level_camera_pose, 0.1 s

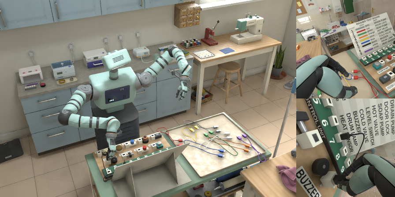R -270 1254 1277, -43 88 -20, 39 -2 -92, 2, tips 11 30 103, 13 50 106, 5 38 53. L 178 1074 1637, -46 87 -20, -41 0 91, 15, tips 12 -20 104, 13 -59 105, 6 -36 62. Base. Camera 1320, -1 55 84, 100 2 0
R432814569457588480539498408002t500500500i500500500m500500500 L544768659454587480459500591015t500500500i500500500m500500500 B500500500

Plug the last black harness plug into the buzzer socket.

R432813569456588480539499408000t504512496i504483493 Lm500500499
